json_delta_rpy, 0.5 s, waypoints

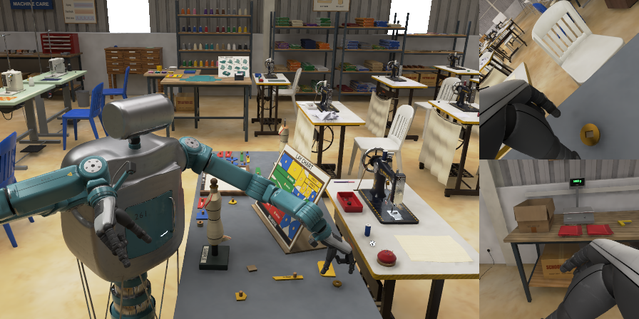R 487 -315 358, 65 30 -70, 44 -90 3, 63, tips 15 -6 125, 15 100 126, 6 44 74. L 673 339 46, 0 0 -100, -76 -65 0, 53, tips 15 1 126, 15 -89 126, 6 -43 75. Base. Camera 1171 -808 854, -59 74 -33, 78 63 1

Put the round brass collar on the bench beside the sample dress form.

{"right": {"thumb": {"thumb_x": 0.1, "thumb_y": -0.1, "thumb_z": 0.0}, "index": {"index_x": 0.0, "index_y": -0.4, "index_z": 0.3}, "middle": {"middle_x": 0.0, "middle_y": -0.4, "middle_z": -0.8}}, "left": {"grip": 0.35, "thumb": {"thumb_x": 0.2, "thumb_y": -15.2, "thumb_z": -16.0}, "index": {"index_x": 0.4, "index_y": 10.2, "index_z": -18.1}, "middle": {"middle_x": -0.1, "middle_y": 0.7, "middle_z": 0.6}}, "base": {"forward": -0.1, "left": 0.1, "turn_left": 0.0}}
